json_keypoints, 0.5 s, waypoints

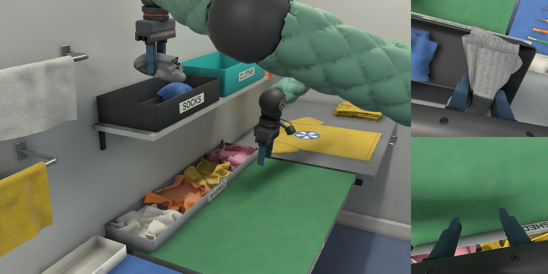R 688 -145 103, 9 0 -100, 0 100 0, 60. L 842 257 478, 6 -1 -100, 0 100 -1, 29. Base. Camera 207 1148 684, 46 -82 -34, -88 -48 -1
{"right": {"points": [676.8, -144.6, 222.2, 688.0, -184.9, 102.8, 688.0, -104.9, 102.6]}, "left": {"points": [834.5, 258.1, 597.8, 842.4, 281.7, 477.9, 842.2, 233.2, 478.2]}, "base": [0.0, 0.0, 0.000]}

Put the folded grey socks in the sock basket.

{"right": {"points": [676.7, -144.8, 222.2, 687.8, -185.2, 102.9, 687.9, -105.2, 102.6]}, "left": {"points": [862.3, 260.3, 550.7, 872.7, 284.5, 431.2, 872.6, 236.4, 431.1]}, "base": [0.1, -0.1, -0.001]}
